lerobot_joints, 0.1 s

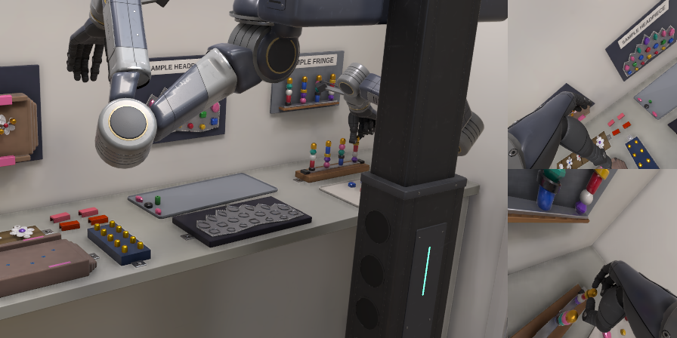R joints 74 42 -83 102 3 -95 76, 455 -404 901, 3 -4 -100, 44 -89 5, 9, tips 17 29 106, 18 63 108, 7 43 65, -10 40 58, -22 41 53. L joints 91 69 -43 116 79 -104 10, 355 401 1149, 0 0 -100, -100 0 0, 96, tips 15 12 123, 21 -106 124, 4 -106 125, -13 -107 122, -28 -104 102. Torso joints 624. Base. Camera -941 947 1434, 77 -55 -31, -57 -82 6
{"right_j1.pos": 74.3, "right_j2.pos": 41.8, "right_j3.pos": -83.4, "right_j4.pos": 101.8, "right_j5.pos": 3.2, "right_j6.pos": -94.9, "right_j7.pos": 76.0, "right_grip.pos": 10, "right_thumb_x.pos": 17.2, "right_thumb_y.pos": 29.0, "right_thumb_z.pos": 105.8, "right_index_x.pos": 17.9, "right_index_y.pos": 63.1, "right_index_z.pos": 107.5, "right_middle_x.pos": 6.7, "right_middle_y.pos": 43.3, "right_middle_z.pos": 65.2, "right_ring_x.pos": -9.8, "right_ring_y.pos": 40.0, "right_ring_z.pos": 58.0, "right_little_x.pos": -21.9, "right_little_y.pos": 40.8, "right_little_z.pos": 52.8, "left_j1.pos": 91.2, "left_j2.pos": 69.4, "left_j3.pos": -42.9, "left_j4.pos": 116.1, "left_j5.pos": 79.4, "left_j6.pos": -104.3, "left_j7.pos": 10.0, "left_grip.pos": 100, "left_thumb_x.pos": 15.0, "left_thumb_y.pos": 12.0, "left_thumb_z.pos": 123.1, "left_index_x.pos": 21.1, "left_index_y.pos": -105.6, "left_index_z.pos": 124.2, "left_middle_x.pos": 4.0, "left_middle_y.pos": -106.2, "left_middle_z.pos": 125.3, "left_ring_x.pos": -12.6, "left_ring_y.pos": -106.9, "left_ring_z.pos": 121.5, "left_little_x.pos": -28.2, "left_little_y.pos": -104.4, "left_little_z.pos": 102.2, "t1.pos": 624.4, "forward.pos": 0.0, "left.pos": 0.0, "turn_left.pos": 0.0}

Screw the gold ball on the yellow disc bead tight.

{"right_j1.pos": 75.8, "right_j2.pos": 41.9, "right_j3.pos": -84.3, "right_j4.pos": 102.4, "right_j5.pos": 3.9, "right_j6.pos": -93.1, "right_j7.pos": 73.9, "right_grip.pos": 14, "right_thumb_x.pos": 17.3, "right_thumb_y.pos": 26.6, "right_thumb_z.pos": 105.6, "right_index_x.pos": 17.0, "right_index_y.pos": 66.8, "right_index_z.pos": 107.3, "right_middle_x.pos": 6.7, "right_middle_y.pos": 43.3, "right_middle_z.pos": 71.2, "right_ring_x.pos": -9.8, "right_ring_y.pos": 41.0, "right_ring_z.pos": 63.0, "right_little_x.pos": -21.0, "right_little_y.pos": 39.0, "right_little_z.pos": 55.7, "left_j1.pos": 91.2, "left_j2.pos": 69.4, "left_j3.pos": -42.9, "left_j4.pos": 116.1, "left_j5.pos": 79.4, "left_j6.pos": -104.3, "left_j7.pos": 10.0, "left_grip.pos": 100, "left_thumb_x.pos": 15.0, "left_thumb_y.pos": 12.0, "left_thumb_z.pos": 123.1, "left_index_x.pos": 21.1, "left_index_y.pos": -105.6, "left_index_z.pos": 124.2, "left_middle_x.pos": 4.0, "left_middle_y.pos": -106.2, "left_middle_z.pos": 125.3, "left_ring_x.pos": -12.6, "left_ring_y.pos": -106.9, "left_ring_z.pos": 121.5, "left_little_x.pos": -28.2, "left_little_y.pos": -104.4, "left_little_z.pos": 102.2, "t1.pos": 624.4, "forward.pos": 0.0, "left.pos": 0.0, "turn_left.pos": 0.0}
